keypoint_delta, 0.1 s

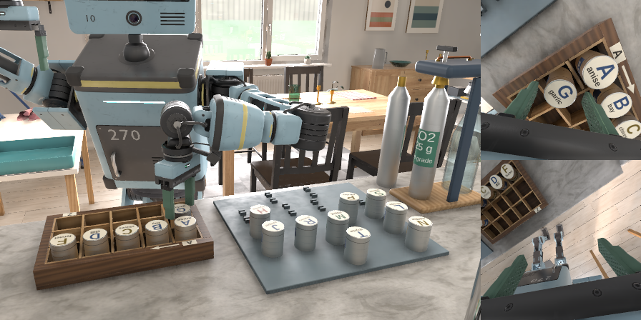R -495 115 895, 0 100 0, -100 0 3, 110. L -134 424 817, -1 100 -1, -45 -1 -89, 68. Base. Camera 505, 0 35 94, 100 -1 0

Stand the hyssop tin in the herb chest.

R500500500 L520476501503500499499499501 B500500500
